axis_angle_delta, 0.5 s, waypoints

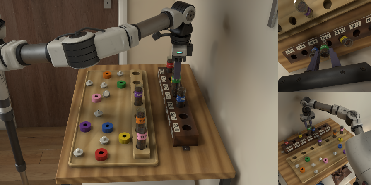R 830 222 150, -1 0 -100, -15 99 0, 29. Base. Camera 939 -804 696, -20 83 -53, 97 25 2

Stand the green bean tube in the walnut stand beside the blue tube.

position: 0.7 1.9 -0.3; rotation: 0.07 -0.99 -0.13 0.5; gripper: 2.3
